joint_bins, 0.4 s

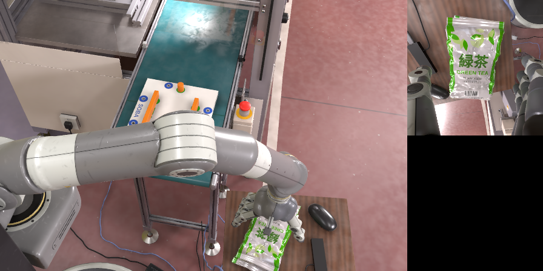R joints 77 65 23 86 -47 43 -135, 352 -523 113, 0 2 -100, 7 100 2, 152, tips 0 -93 176, 30 91 178, 0 91 178, -30 90 178. Torso joints 920. Base. Camera -275 -526 1326, 57 19 -80, 32 -95 1

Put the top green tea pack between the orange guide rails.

118 151 124 105 128 127 131 224 128 139 128 128 117 128 128 117 128 128 115 128 128 128 128 128
